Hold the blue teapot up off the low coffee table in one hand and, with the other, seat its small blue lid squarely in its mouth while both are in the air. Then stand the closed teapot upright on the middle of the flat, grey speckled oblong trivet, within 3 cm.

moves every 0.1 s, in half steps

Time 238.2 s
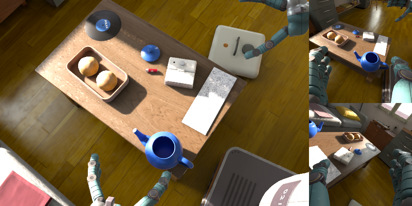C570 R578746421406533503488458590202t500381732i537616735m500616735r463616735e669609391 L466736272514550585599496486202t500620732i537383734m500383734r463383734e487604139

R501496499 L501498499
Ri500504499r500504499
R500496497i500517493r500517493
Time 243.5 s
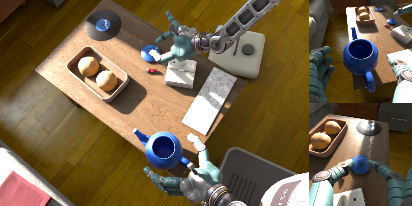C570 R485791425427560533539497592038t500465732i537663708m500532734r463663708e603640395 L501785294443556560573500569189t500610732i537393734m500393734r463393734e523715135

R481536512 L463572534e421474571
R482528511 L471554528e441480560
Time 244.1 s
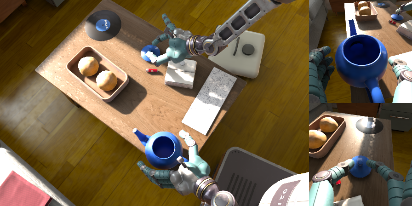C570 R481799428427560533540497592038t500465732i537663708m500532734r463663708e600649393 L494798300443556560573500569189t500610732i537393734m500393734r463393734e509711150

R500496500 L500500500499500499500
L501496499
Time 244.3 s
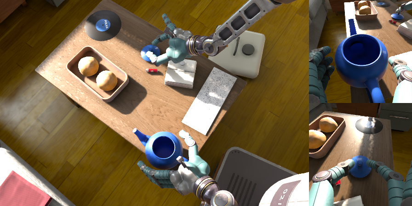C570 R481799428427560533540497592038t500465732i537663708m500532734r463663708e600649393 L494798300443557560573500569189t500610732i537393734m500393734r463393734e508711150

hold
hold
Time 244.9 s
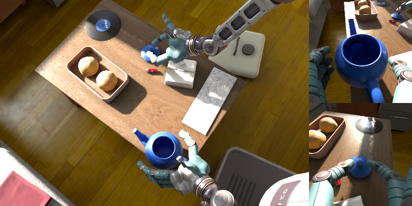C570 R481799428427560534540497592038t500465732i537663708m500532734r463663708e600649393 L494798300443557560573500569189t500610732i537393734m500393734r463393734e508711150

R500492497
hold
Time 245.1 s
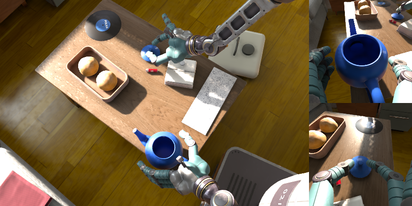C570 R481798428427560534540497592038t500465732i537663708m500532734r463663708e600649393 L494798300443557560573500569189t500610732i537393734m500393734r463393734e508711150

hold
R497500500 Lt500498500i500502500m500502500r500502500
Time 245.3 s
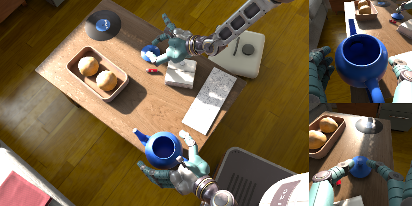C570 R481798428427560534540497592038t500465732i537663708m500532734r463663708e600649393 L494798300443557560573500569189t500610732i537393734m500393734r463393734e508711150

R496506502 Lt500494500i500506500m500506500r500506500
R493512502
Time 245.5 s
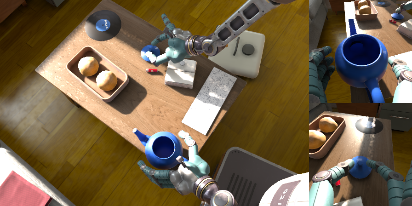C570 R480800428427560533540497592038t500465732i537663708m500532734r463663708e599650393 L494798300443557560573500569182t500607732i537397735m500397734r463397734e508711150

R493512502 Li500505500m500505500r500505500
R490512502 Lt500498500i500505500m500505500r500505500
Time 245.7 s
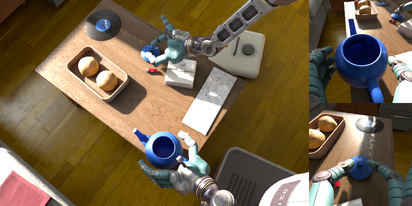C570 R479801429427560533540497592038t500465732i537663708m500532734r463663708e599652393 L494798300443557560573500569177t500604732i537399734m500399734r463399734e508711150

R492510503 Li500505500m500505500r500505500
Lt500498500i500505500m500505500r500505500
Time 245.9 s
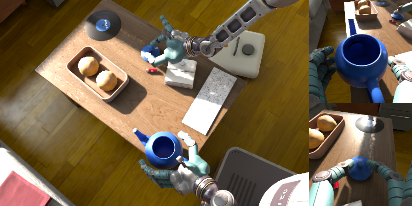C570 R478803429427560533540497592038t500465732i537663708m500532734r463663708e598654392 L494798300443557560573500569173t500604732i537403734m500403734r463403734e508711150

Lt500497500i500505500m500505500r500505500
Lt500496499i500505500m500505500r500505500
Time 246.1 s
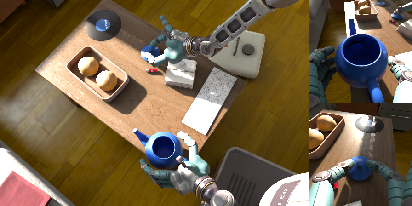C570 R478803429427560533540497592038t500465732i537663708m500532734r463663708e598654392 L494798300443557560573500569168t500602732i537405734m500405734r463405734e508711150

Lt500496499i500506500m500506500r500506500
Lt500496499i500506500m500506500r500506500
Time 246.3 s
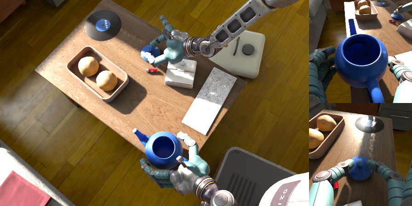C570 R478803429427560534540497592038t500465732i537663708m500532734r463663708e598654392 L494798300443557560573500569162t500599732i537409734m500409734r463409734e508711150

Lt500496500i500506500m500506500r500506500
Lt500495500i500506500m500506500r500506500
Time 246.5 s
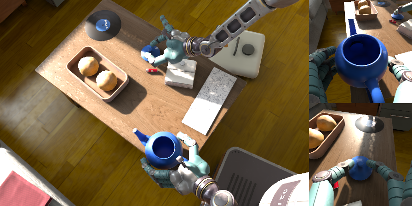C570 R478803429427560534540497592038t500465732i537663708m500532734r463663708e598654392 L494798300443557560573500569156t500597732i537412734m500412734r463412734e508711150

Lt500495500i500506500m500506500r500506500
Lt500495500i500506500m500506500r500506500
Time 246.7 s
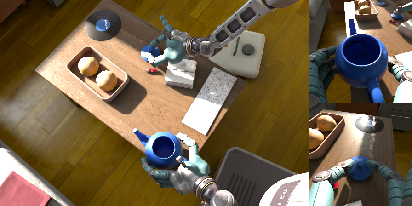C570 R478803429427560534540497592038t500465732i537663708m500532734r463663708e598654392 L494798300443557560573500569151t500594732i537416734m500415734r463416734e508711150

Lt500495500i500506500m500501500r500506500
Rt500501500m500499500 Lt500500501i500506500r500506500
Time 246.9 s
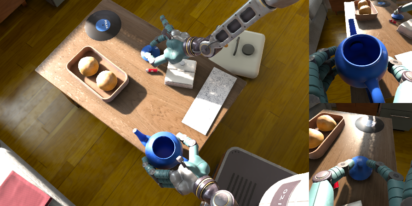C570 R478803429427560534540497592038t500465732i537663708m500532734r463663708e598654392 L494798300443557560573500569150t500593731i537419734m500415734r463419734e508711150

Rt500505500m500495500 Li500506500r500506500
Li500501500r500506500
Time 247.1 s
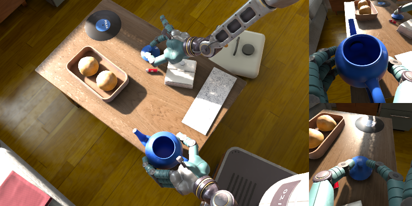C570 R478803429427560534540497592034t500467732i537663708m500529734r463663708e598654392 L494798300444557560573500569152t500595732i537420734m500415734r463423734e508710150

Rt500505500m500495500 Lt500499500r500506500
Rt500505500m500495500 Lr500506501
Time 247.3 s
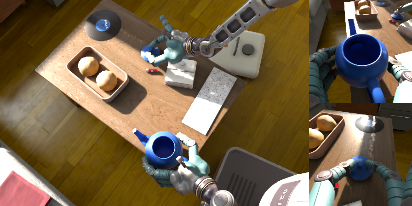C570 R478803429427560534540497592028t500470732i537663708m500527734r463663708e598654392 L494798300444557560573500569152t500595732i537420734m500415734r463426734e508710150

Rt500505500m500495500 Lr500501501
Rt500505500m500495500 Lt500487501i500505501m500505501r500503501
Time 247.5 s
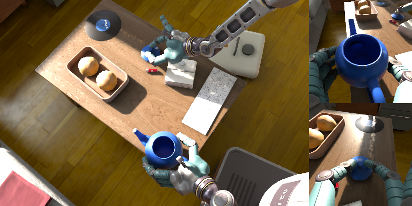C570 R478803429427560534540497592022t500473732i537663708m500523734r463663708e598654392 L494798300444557560573500569152t500595732i537420734m500415734r463426735e508710150

Rt500505500m500495500 Lt500477501i500510501m500510501r500508500
Rt500505500m500495500 Lt500469500i500515500m500514501r500513499
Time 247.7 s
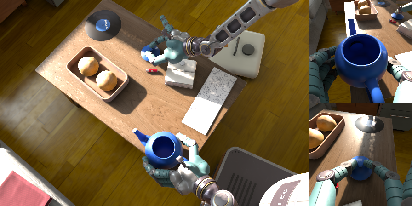C570 R478803429427560534540497592019t500475732i537663708m500522735r463663708e598654392 L494798301443557560573500569148t500591732i537420735m500415734r463426735e508711150

Rt500501499i500501499m500498499r500501499 Lm500515501r500514499
Rt500503498i500498502m500494497r500498502 Li500516500r500515499
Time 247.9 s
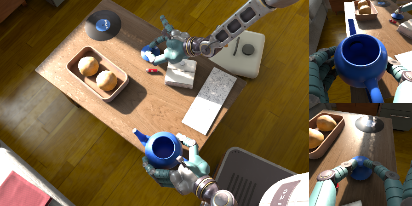C570 R478803429427560534540497592019t500475732i537663708m500522735r463663708e598654392 L494798300443557560573501569147t500590731i537420734m500415734r463426735e508711150

Rt500505498i500491507m500490496r500491507 Lt500473501m500516501
Rt500506498i500487510m500491497r500487510
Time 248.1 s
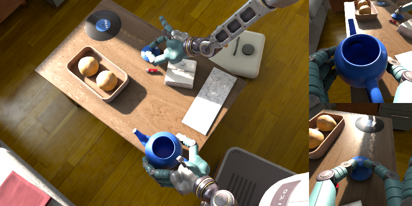C570 R478803429427560533540497592017t500475732i537655714m500521734r463655714e598654392 L494798300443557560573501569147t500590731i537420734m500415734r463426735e508711150

Ri500487510r500487510
Ri500493505r500493505
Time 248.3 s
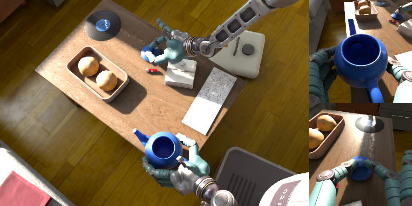C570 R478803429427560533540497592017t500475732i537643723m500521734r463643723e598654392 L494798300443557560573501569147t500590731i537420734m500415734r463426735e508711150

Ri500499501r500499501
Ri500501499r500501499
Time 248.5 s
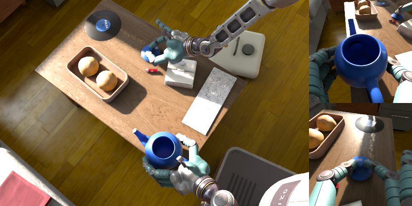C570 R478803429427560534540497592017t500475732i537641725m500521734r463641725e598654392 L494798300443557560573501569147t500590731i537420734m500415734r463426735e508711150

hold
R500492497 L501494499
